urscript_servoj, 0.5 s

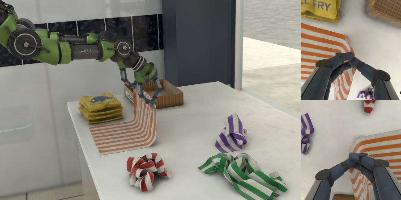R joints -10 32 52 -23 -36 -148, 759 -132 189, 20 0 -98, -97 16 -20, 0, tips 0 1 143, 12 4 143, -12 9 147. L joints -9 32 53 -23 -37 -147, 755 142 188, 20 0 -98, 97 17 19, 0, tips 0 7 145, 12 -4 146, -12 -5 147. Torso joints 841. Base. Camera 340 -1486 644, 28 91 -30, 95 -30 -5
servoj([-0.1758, 0.5664, 0.9070, -0.4038, -0.6368, -2.5768]) # right
rq_move(255) # right
set_thumb([0.000, 0.001, 0.143]) # right
set_index([0.012, 0.004, 0.143]) # right
set_middle([-0.012, 0.009, 0.147]) # right
servoj([-0.1637, 0.5506, 0.9315, -0.4064, -0.6488, -2.5740]) # left
rq_move(255) # left
set_thumb([0.000, 0.007, 0.145]) # left
set_index([0.012, -0.004, 0.146]) # left
set_middle([-0.012, -0.005, 0.147]) # left
set_torso([0.841])
set_base([0.000, 0.000, 0.0000])

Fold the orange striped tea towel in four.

servoj([-0.1919, 0.4755, 0.9609, -0.3730, -0.6250, -2.6191]) # right
rq_move(254) # right
set_thumb([0.000, 0.019, 0.131]) # right
set_index([0.012, -0.005, 0.139]) # right
set_middle([-0.012, -0.012, 0.137]) # right
servoj([-0.1647, 0.4545, 0.9912, -0.3907, -0.6351, -2.6402]) # left
set_thumb([0.000, -0.016, 0.131]) # left
set_index([0.012, 0.014, 0.136]) # left
set_middle([-0.012, 0.014, 0.137]) # left
